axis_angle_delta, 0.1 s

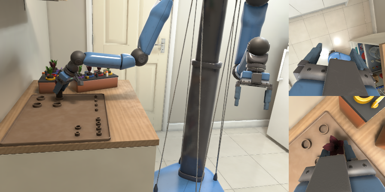R 393 -673 61, 5 -55 -83, -100 -9 0, 45. L 410 273 177, 37 7 -93, 17 -99 -1, 94. Base. Camera 1378 248 495, -87 -37 -33, -41 91 5

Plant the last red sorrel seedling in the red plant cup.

right position: 0.0 0.0 0.1; gripper: 4.2
base: 0.0 0.0 0.0
